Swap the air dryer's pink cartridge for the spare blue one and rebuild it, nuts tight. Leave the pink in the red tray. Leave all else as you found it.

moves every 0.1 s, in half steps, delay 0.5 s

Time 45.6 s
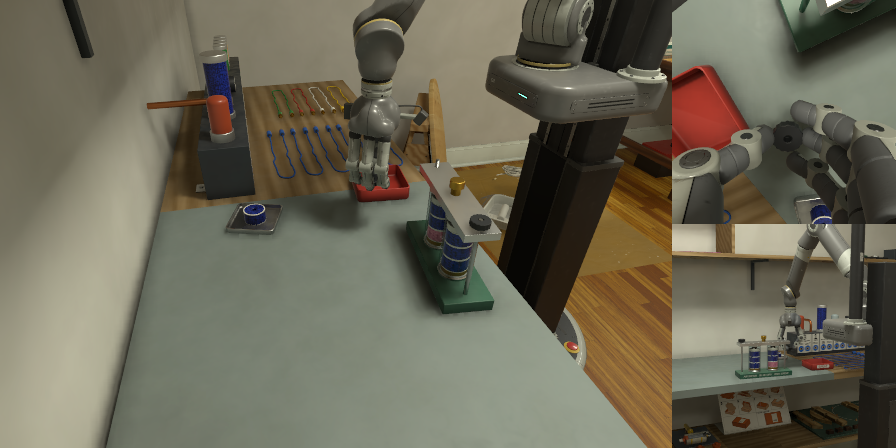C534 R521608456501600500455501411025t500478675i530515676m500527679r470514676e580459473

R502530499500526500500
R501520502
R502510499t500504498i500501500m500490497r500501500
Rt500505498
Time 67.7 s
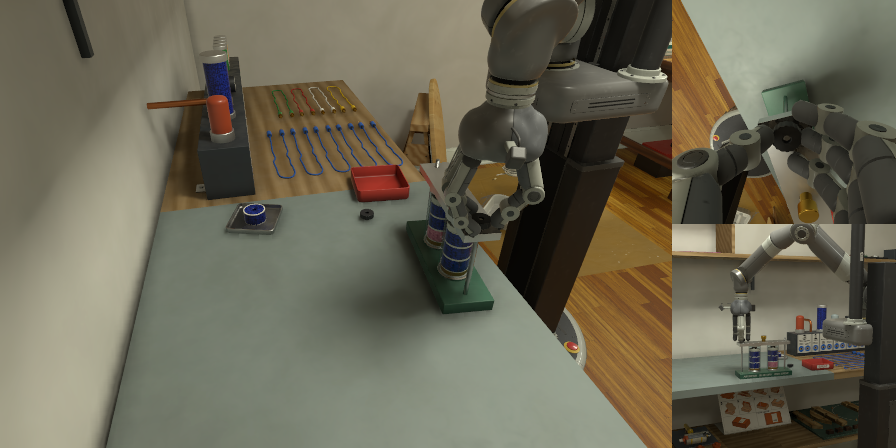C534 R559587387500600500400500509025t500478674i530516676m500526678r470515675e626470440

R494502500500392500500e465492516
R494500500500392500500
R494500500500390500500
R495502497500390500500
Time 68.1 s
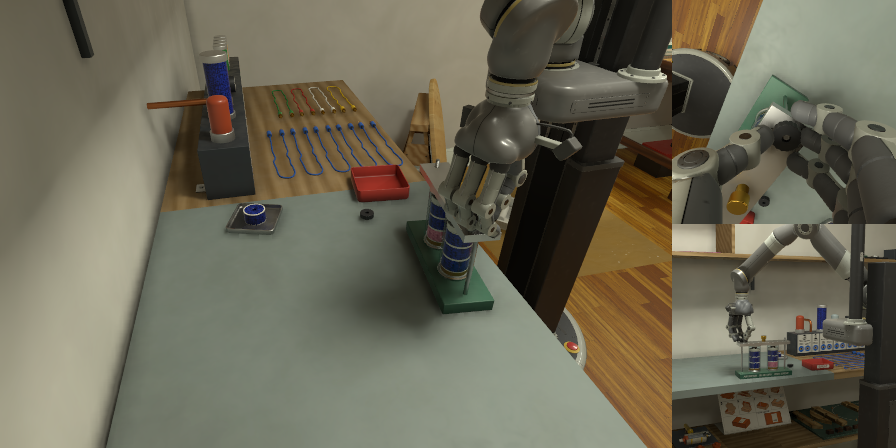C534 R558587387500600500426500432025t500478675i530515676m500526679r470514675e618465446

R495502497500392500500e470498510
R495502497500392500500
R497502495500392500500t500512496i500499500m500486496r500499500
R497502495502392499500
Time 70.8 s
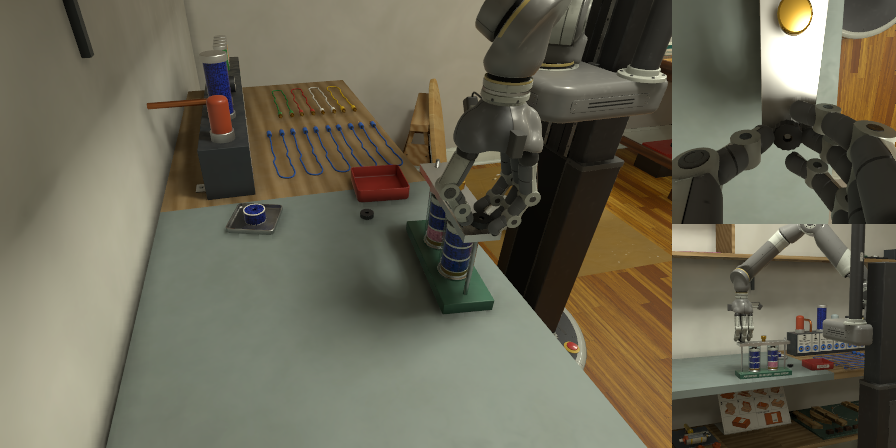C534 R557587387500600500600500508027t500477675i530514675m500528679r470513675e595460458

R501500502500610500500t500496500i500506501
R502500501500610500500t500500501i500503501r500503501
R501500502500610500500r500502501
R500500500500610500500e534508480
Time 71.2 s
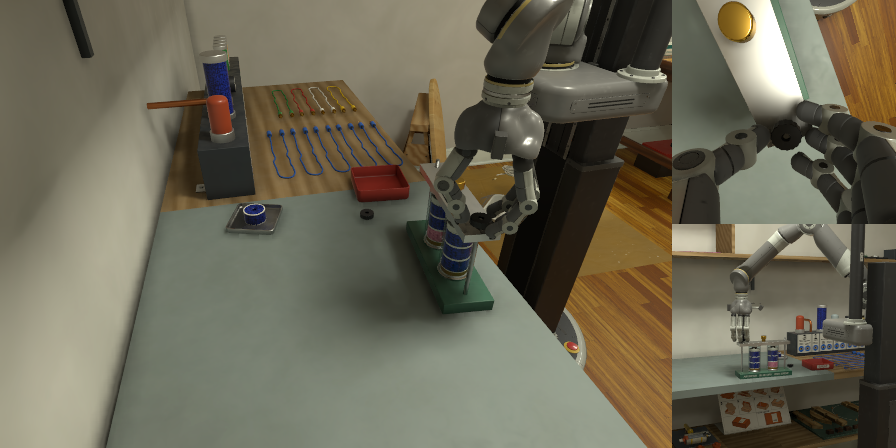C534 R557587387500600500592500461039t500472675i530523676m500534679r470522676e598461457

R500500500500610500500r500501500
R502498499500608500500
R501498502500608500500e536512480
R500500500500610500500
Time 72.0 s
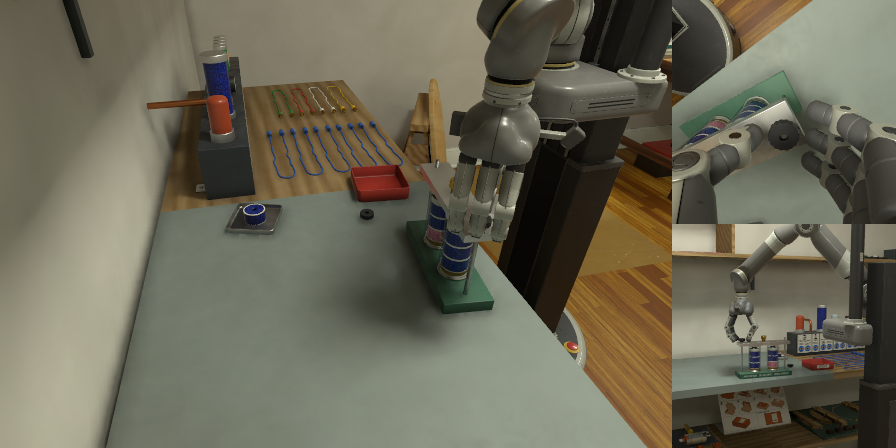C534 R558587387500600500450500413042t500467676i530531678m500532678r470531678e612463449

R499500498500608500500
R500500500500608500500e543532474
R500500500500610500500
R500500500500608500500
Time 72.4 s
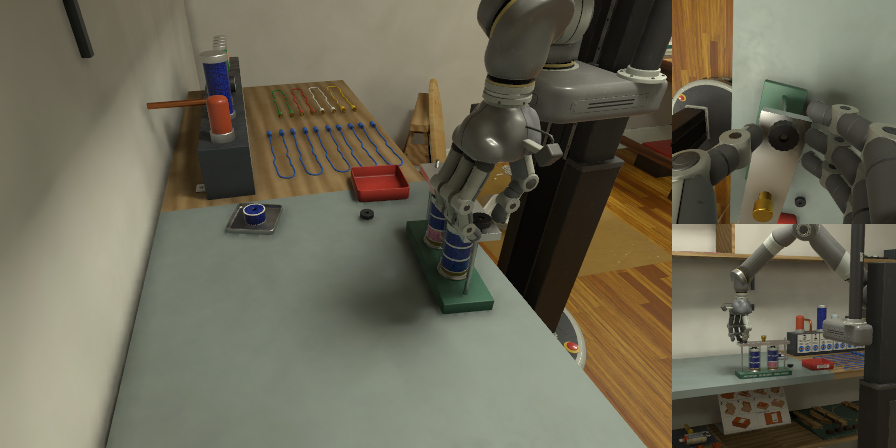C534 R558587387500600500402500481042t500467676i530531678m500532678r470531678e620466444

R500500500500608500500
R498502501502610499500
R498500501502610499500e540552471
R500500500500610500500
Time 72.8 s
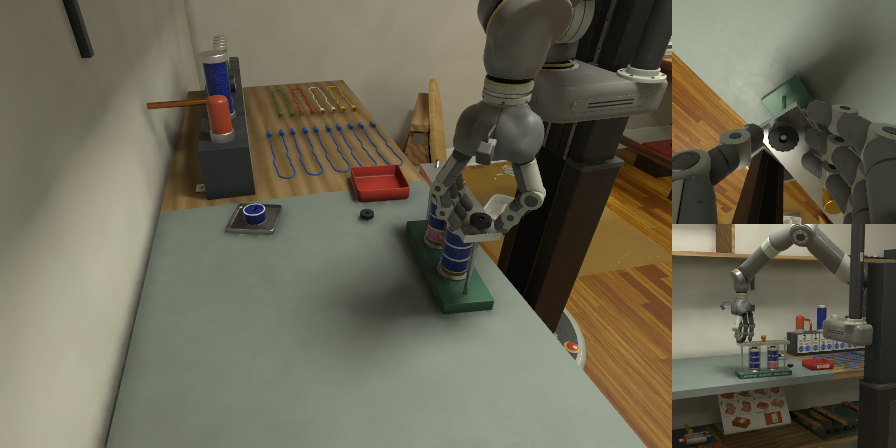C534 R558587387501600500420501560042t500467676i530531678m500532678r470531678e629472438

R500500500500610500500
R499500502500610500500
R498502501500608500500
R500502500500608500500
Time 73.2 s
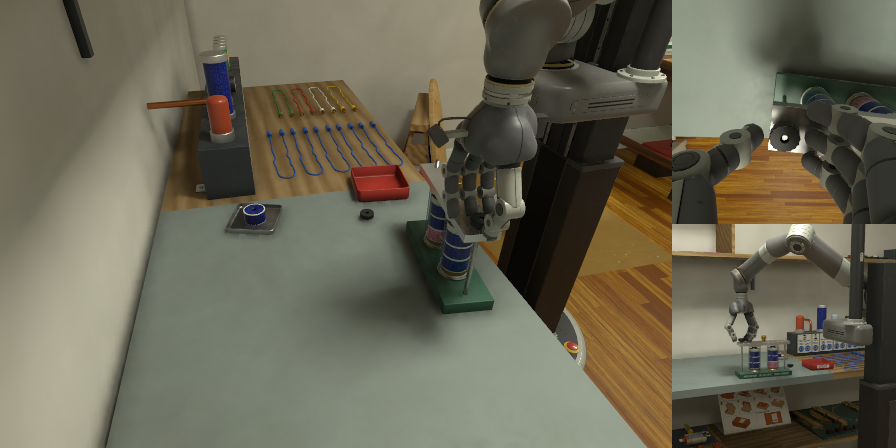C534 R557587387500600500492500600042t500467676i530531678m500532678r470531678e637481432

R499500502500580500500
R499500502500534500500
hold
hold
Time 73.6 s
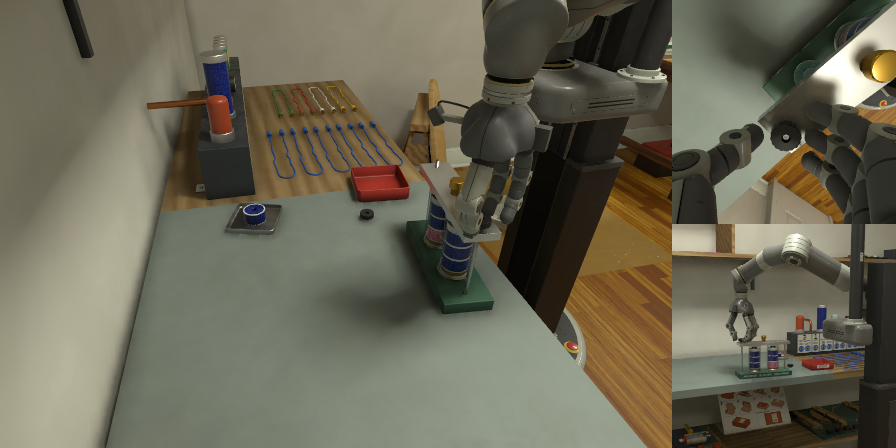C534 R557587387500600500570500571042t500467676i530531678m500532678r470531678e644493427

Rt500506500i500495500m500495500r500495500
R500500500500494500500t500512500i500489500m500488500r500488500
R500500500500480500500t500505499i500498500m500498500r500498500
R500500500500464500500t500508497i500496499m500496499r500497499e493486504
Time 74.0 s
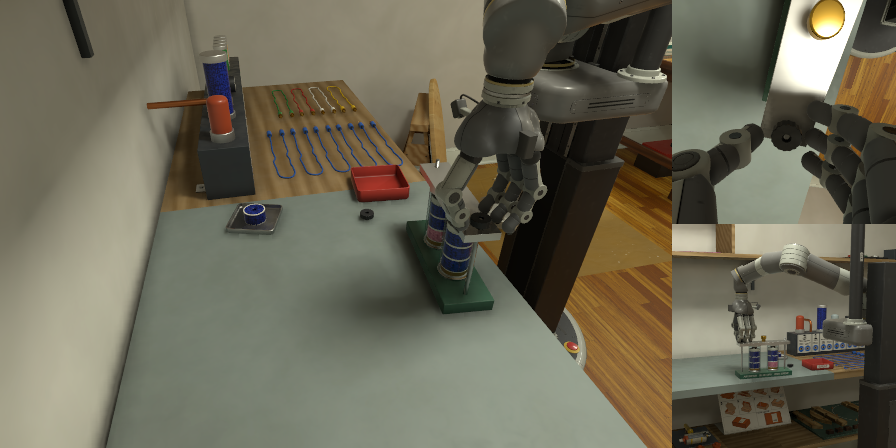C534 R557587387500600500595500532042t500467676i530531678m500532678r470531678e648502424

R498500501500434500500t500511495i500496498m500494497r500496498
R498498501500406500500t500512496i500494498m500492497
R500498500500392500500t500511496i500494498m500490497r500494498
R502498501500390500500t500510497m500489497
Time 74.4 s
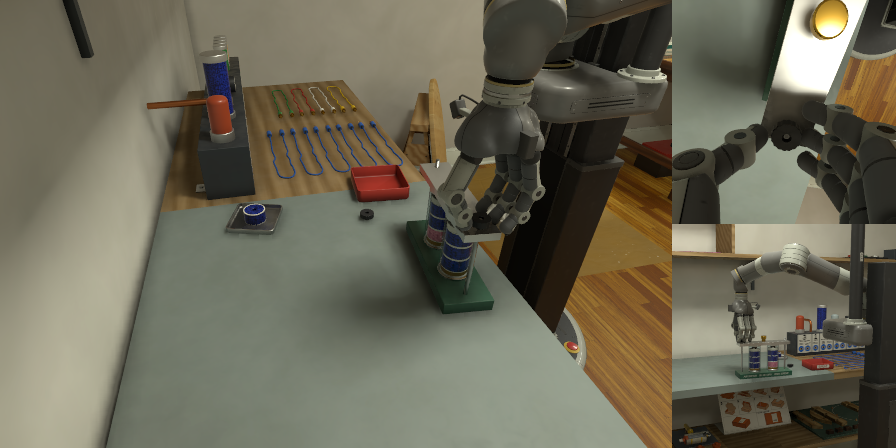C534 R557587387500600500593500536030t500473676i530525678m500527679r470524678e648501424

R502498501501392502500m500488497
R501498502501392502500t500510497i500498500r500498500e471452524
R501498504500390500500
R499498504500390500500m500488497
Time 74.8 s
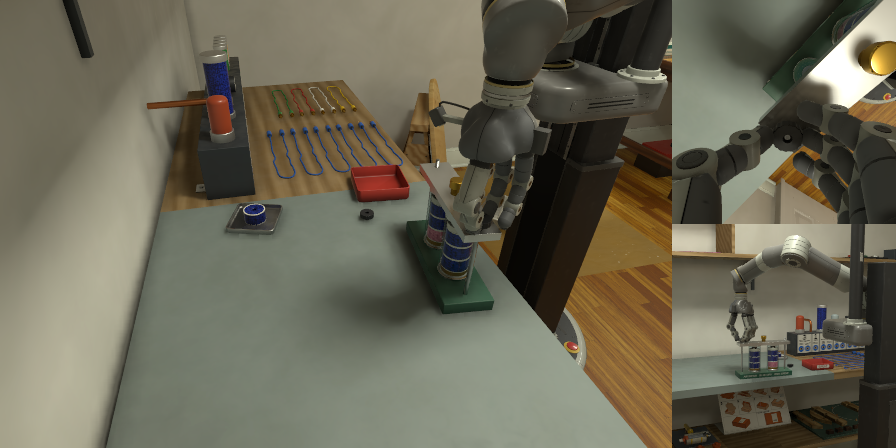C534 R557587387500600500559500581026t500478674i530520676m500527678r470521676e644494426

R499498504500392500500t500511497i500499500m500487497r500499500e466460526
R499498504500392500500i500499500r500499500
R497498503500390500500
R497498503500390500500t500512496i500498500m500486496r500498500
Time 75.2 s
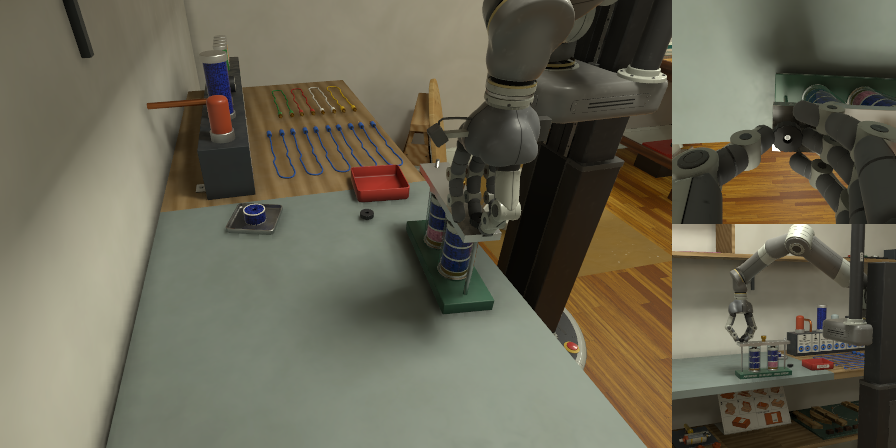C534 R558587386500600500479500598025t500478674i530517676m500527678r470518675e638482432

R497498503500392500500e463476524
R495500503500392500500
R494500502500390500500
R494500502499390498500
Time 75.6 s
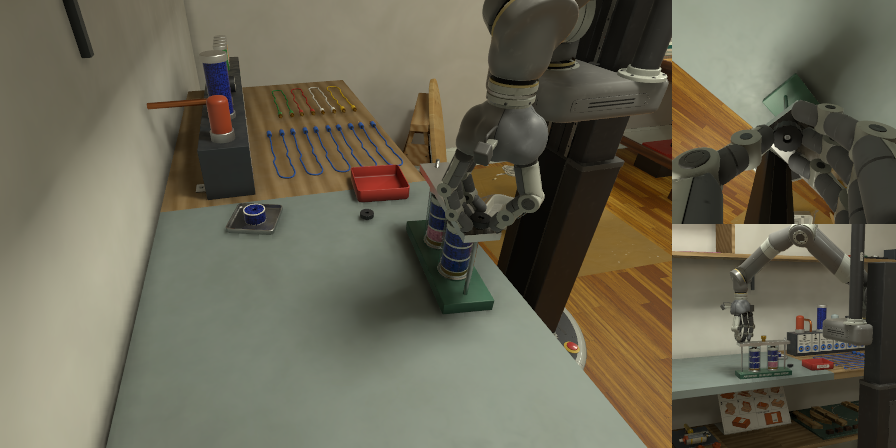C534 R558587387500600500413500550025t500478675i530516676m500527678r470516676e630473438

R494500502499392498500e464486520
R494498500500392500500
R494500500500392500500
R493500498500390500500
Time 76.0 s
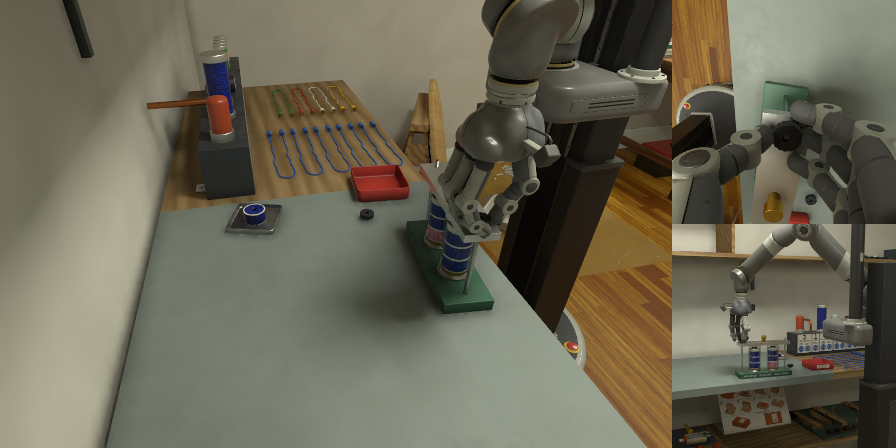C534 R559587387500600500405500468025t500478675i530514676m500526678r470515676e621467444

R495500497500390500500e469492517
R495500497500392500500
R495500497500392500500
R497500497499390498500
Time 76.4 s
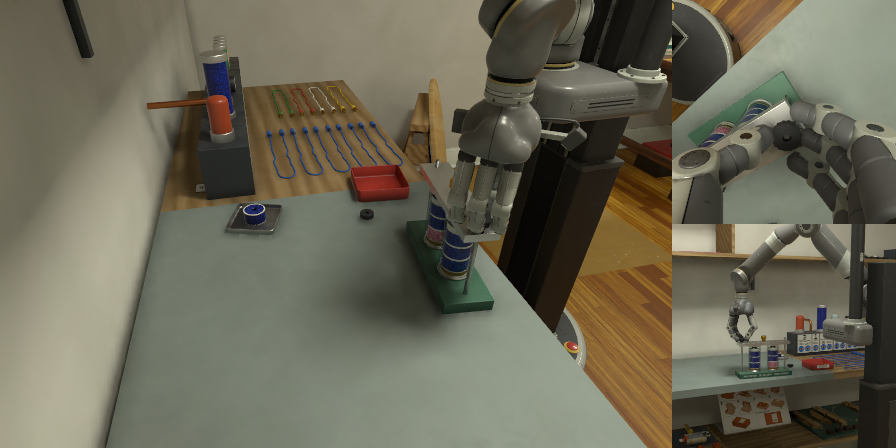C534 R558587388500600500460500408025t500478675i530514676m500526678r470515675e613463449

R497500497499390498500e473498514
R499500496500392500500
R501500496500392500500
R501500496500398500500
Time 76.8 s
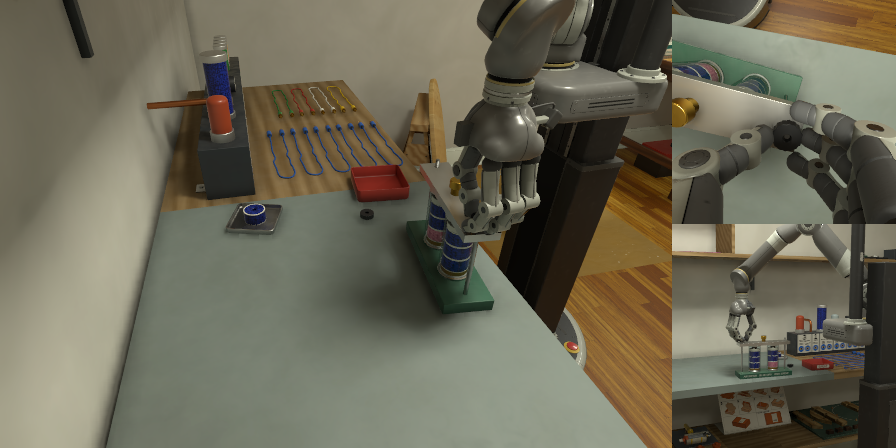C534 R557587388500600500542500409025t500478675i530514676m500526678r470515675e606461453

R501500498500438500500
R502500499500480500500t500510496m500485496
Rt500510497
hold
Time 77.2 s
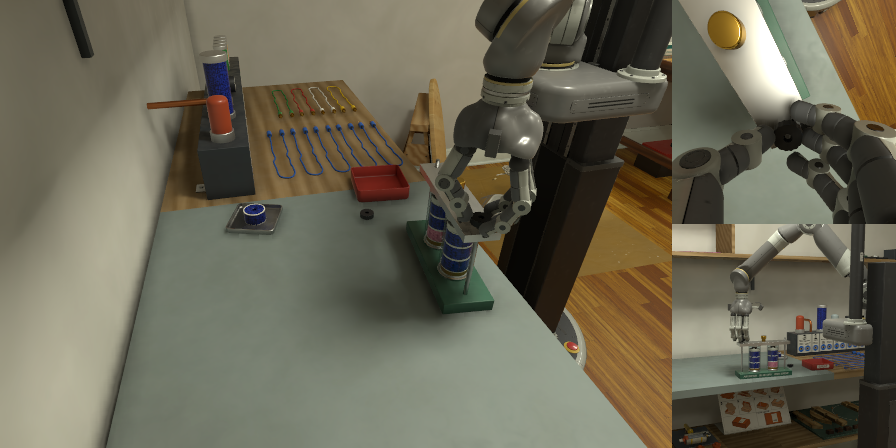C534 R557587387500600500596500471025t500479675i530514676m500527679r470515675e599461456

Rt500507497m500489497
Rt500503499m500496499
R502500499502504499500t500499500i500501500m500501500r500501500
R502500501499514498500t500498500i500502500m500502500r500502500
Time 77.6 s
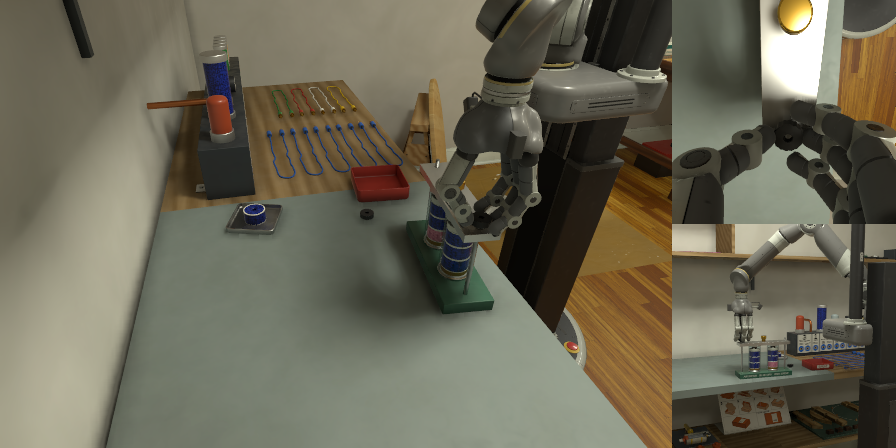C534 R557587387499600500600501510025t500479675i530514676m500528679r470515675e595461459

R502502501499530498500t500497500i500504500m500503500r500504500
R502502501500564500500t500496499i500505500m500504499r500505500e522502488
R502502501502596499500t500490500i500512502m500506500r500512502
R502500501502610499500t500490500i500512502m500502499r500512502
R499500502500612500500t500494501i500510502m500499500
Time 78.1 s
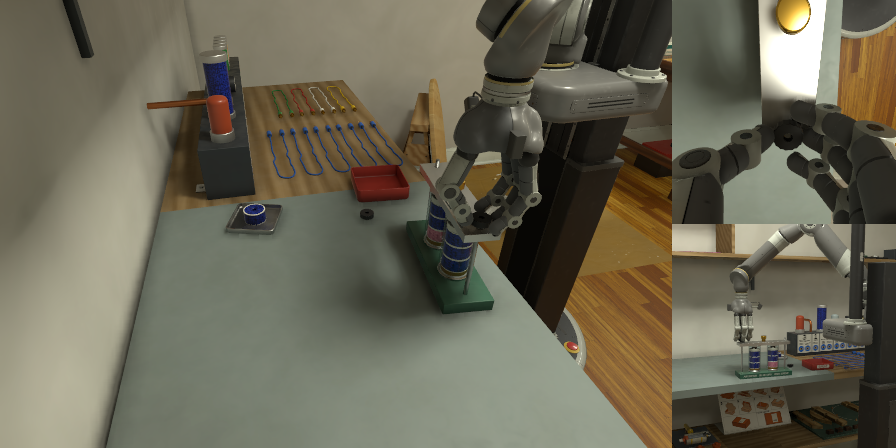C534 R557587387500600500600500507028t500477676i530514676m500529679r470515676e595461458

R499500502500612500500r500505501e535502482
R501500502500612500500
R504498499500612500500i500502500
R501500502500612500500
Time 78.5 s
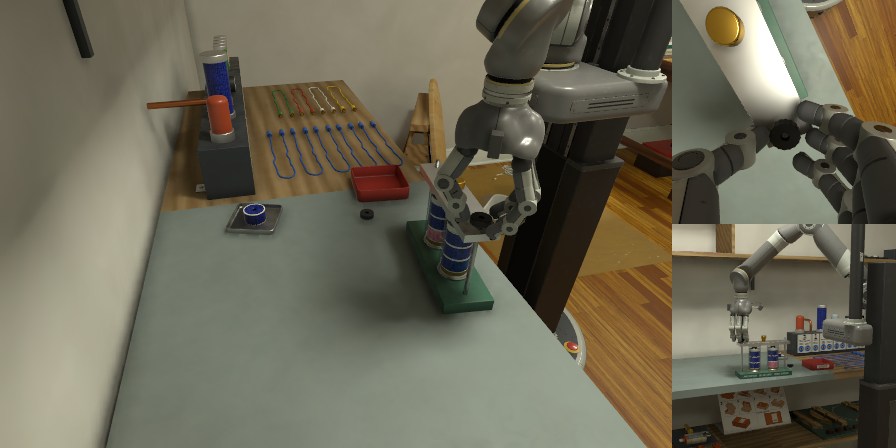C534 R557587387500600500588500453040t500470675i530523677m500534679r470524677e599461456

R501500502500612500500r500501500e538510479
R500500500500610500500
R501500498502610499500
R500500500500612500500
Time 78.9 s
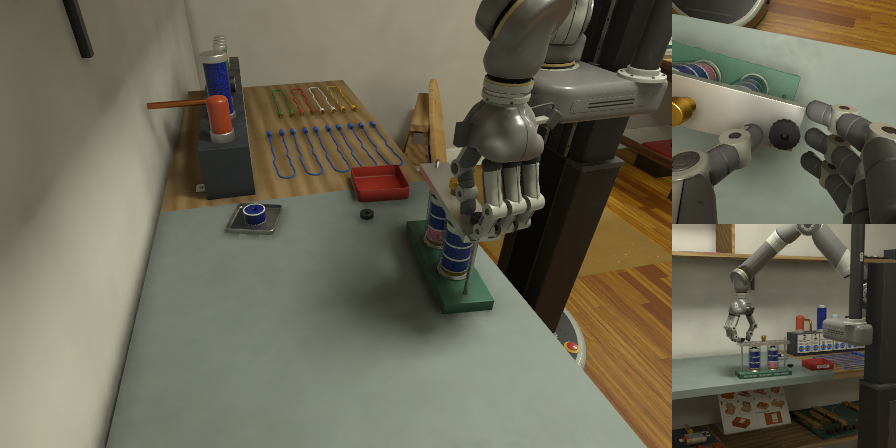C534 R557587387500600500522500402042t500466676i530530678m500532678r470531678e606461453

R500500500500612500500e541516476
R502498499500610500500
R502500499500610500500
R498502501500612500500
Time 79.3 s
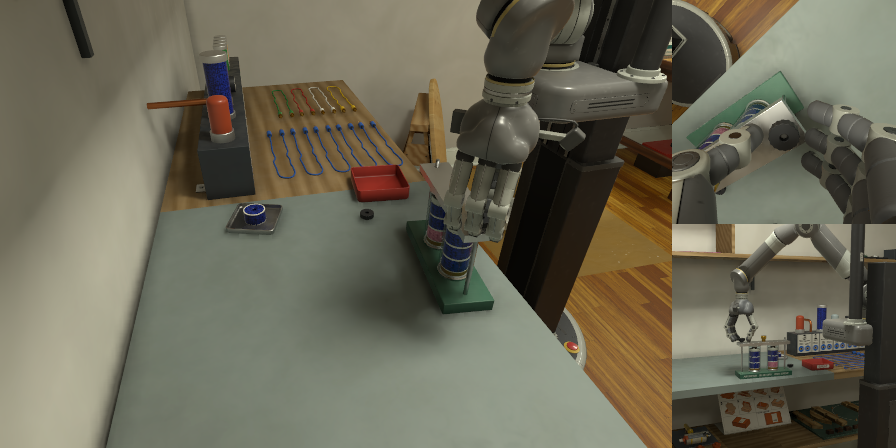C534 R558587387500600500440500420042t500466676i530532678m500532678r470531678e613463448

R498500501500612500500e542532472
R500500500502610499500
R501500498502610499500
R500500500500612500500
